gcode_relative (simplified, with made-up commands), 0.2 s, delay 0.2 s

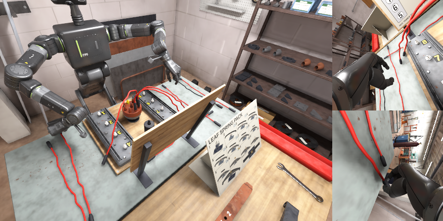R 396 -381 40, -68 -1 -73, 2 -100 0, 3, tips 15 35 123, 17 60 124, 7 45 63, -10 42 56, -22 42 51. L 600 290 212, -3 17 -98, -98 -18 0, 17, tips 16 -25 124, 15 -69 125, 6 -44 74, -10 -41 65, -21 -40 59. Base. Camera 1202 -326 764, -53 50 -68, 66 75 5

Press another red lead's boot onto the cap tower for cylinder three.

T1 G91 G1 X0.0 Y0.0 Z0.0 A0.0 B0.0 C0.0 S0.0
T2 G91 G1 X0.0 Y0.0 Z0.0 A0.0 B0.0 C0.0 S16.5
